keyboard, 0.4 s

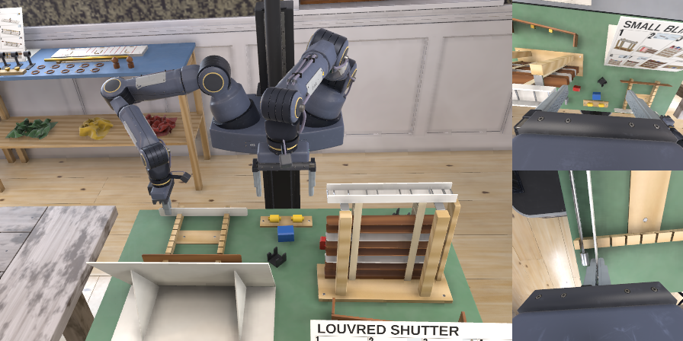R -363 982 1143, 0 100 0, -7 0 -100, 2. L 22 661 821, 0 100 0, -100 0 7, 110. Base. Camera 1019, -4 59 81, 100 7 0

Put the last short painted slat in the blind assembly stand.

R> d11 r41 s5 k2 x2
